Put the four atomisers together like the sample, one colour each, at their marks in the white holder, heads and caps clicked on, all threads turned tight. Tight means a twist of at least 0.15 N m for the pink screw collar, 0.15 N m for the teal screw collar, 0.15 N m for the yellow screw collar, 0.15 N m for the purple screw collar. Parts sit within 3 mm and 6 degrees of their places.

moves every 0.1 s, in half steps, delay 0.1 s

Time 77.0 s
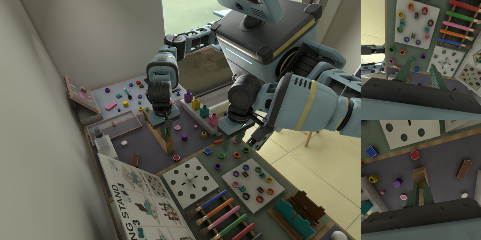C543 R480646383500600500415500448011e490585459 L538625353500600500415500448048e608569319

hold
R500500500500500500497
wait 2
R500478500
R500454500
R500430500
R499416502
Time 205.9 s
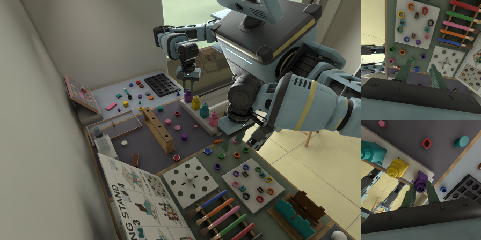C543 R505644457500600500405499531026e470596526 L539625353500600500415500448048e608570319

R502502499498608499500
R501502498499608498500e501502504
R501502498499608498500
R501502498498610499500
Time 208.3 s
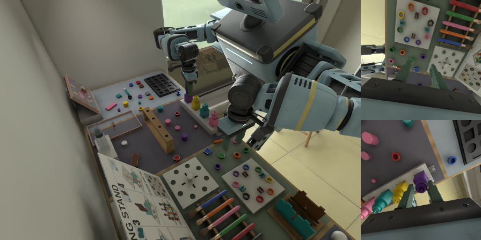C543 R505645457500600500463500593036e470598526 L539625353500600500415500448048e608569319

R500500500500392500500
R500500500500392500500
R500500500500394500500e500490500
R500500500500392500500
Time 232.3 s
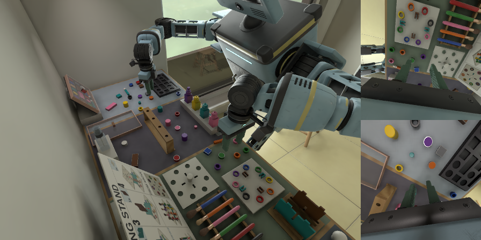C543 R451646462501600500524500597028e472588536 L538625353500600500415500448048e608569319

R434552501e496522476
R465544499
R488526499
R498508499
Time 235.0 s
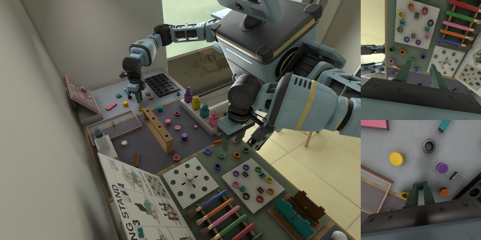C543 R438660462500600500523500597013e471596531 L538625353500600500415500448048e608569319

R606446457e497476495
R613458455e496482484
R617464454
R615466454
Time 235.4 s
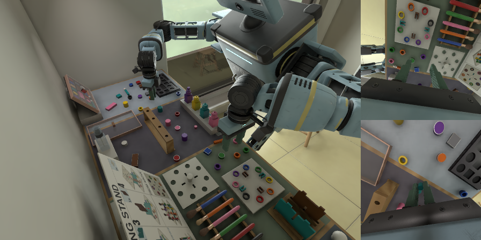C543 R461649453499600500523500597013e470590530 L539625353500600500415500448048e608570319

R617468454
R618466452
R617466454e498480429
R615466454e500478421
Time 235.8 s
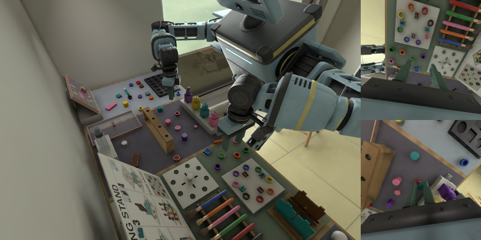C543 R487642442499600500523500597013e469588519 L538625353500600500415500448048e608569319

R615468454e507476409
R613470455
R606470457
R596482465
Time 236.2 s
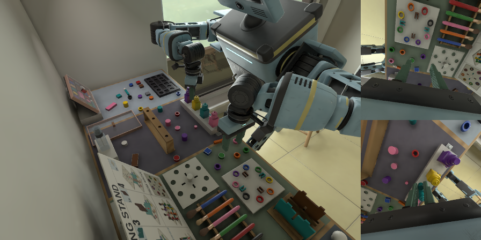C543 R512635432499600500523500597013e470582500 L539625353500600500415500448048e608569319

R564494475
R533508486
R510508494
hold
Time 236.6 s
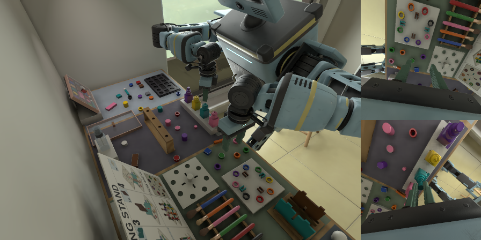C543 R524634427500600500523500597013e474581487 L539625353500600500415500448048e608569319

R500500500
hold
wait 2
R500508500
R500514500
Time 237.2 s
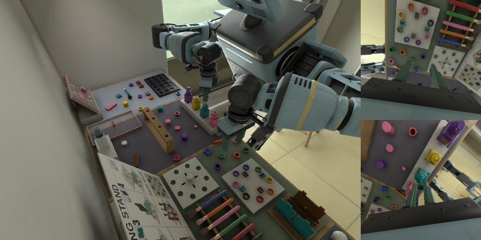C543 R524634427500600500523500597013e474581486 L538625353500600500415500448048e608569319

R500514500
R500512500
R500512500
R500510500500498500500
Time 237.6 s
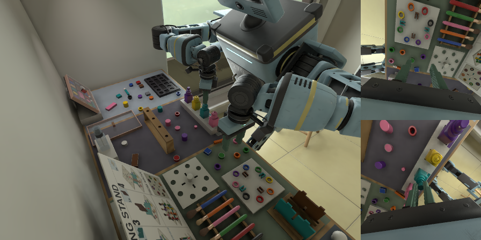C543 R524637427500600500523500597013e474583486 L538625353500600500415500448048e608569319

R500510500500488500500
R500510500500478500500
R500510500500472500500
R500512500500468500500
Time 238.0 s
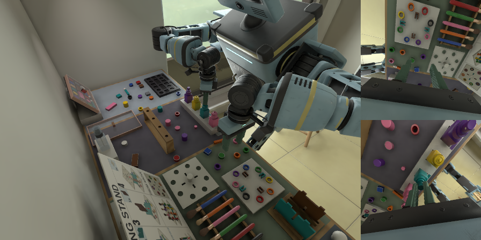C543 R524638427500600499515501599013e474584486 L539625353500600500415500448048e608569319

R500514500500466500500
R500514500501470498500e500502500
R500514500501482498500
hold
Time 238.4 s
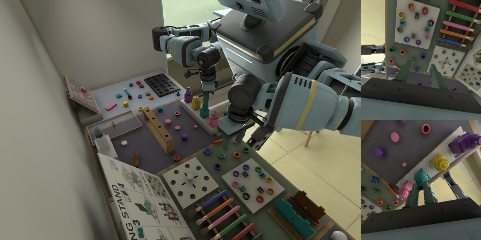C543 R524639427500600499492501600013e474584486 L539625353500600500415500448048e608569319

hold
hold
R500512500502498501510
R500512500502498501508
R500512500500500500500
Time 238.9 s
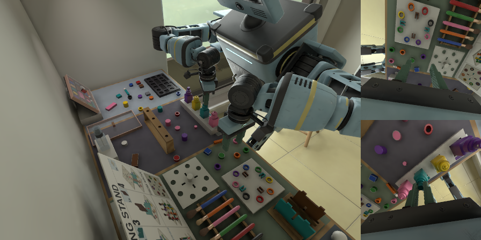C543 R524639427500600499489501599015e474584486 L539625353500600500415500448048e608569319

hold
R500492500
R500480500
R500472500
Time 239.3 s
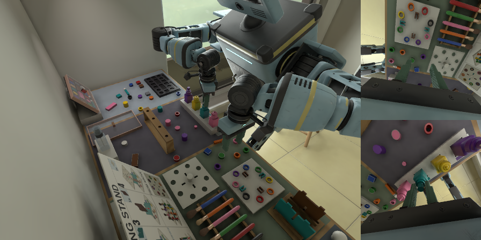C543 R524640427500600500488500599021e474585486 L539625353500600500415500448048e608569319

R500470500
R500478500
R500490500
hold
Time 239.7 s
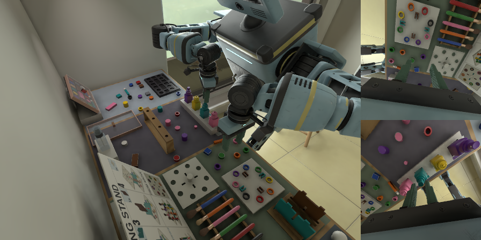C543 R524634427500600499489501599021e474581486 L539625353500600500415500448048e608569319

hold
R500500500500500500485
hold
hold
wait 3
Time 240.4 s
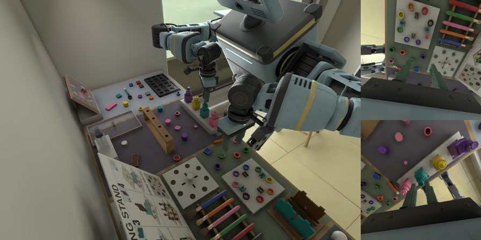C543 R524634427500600499489501599014e474581486 L538625353500600500415500448048e608569319

hold
hold
R500506500
R500514500
R500520500
